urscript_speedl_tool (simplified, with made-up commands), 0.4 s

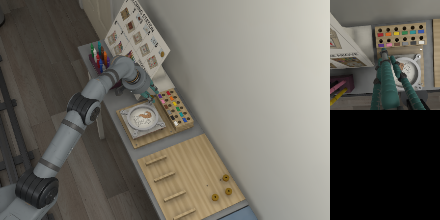R -2 1357 1069, 38 89 26, 86 -23 -46, 32. Base. Camera 2295, 3 81 59, 100 -4 0

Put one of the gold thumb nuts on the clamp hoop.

speedl(in_tool([-0.004, -0.002, 0.009, -0.01, -0.03, -0.01]), a=5)
rq_move(207)
set_base([0.000, 0.000, 0.000])
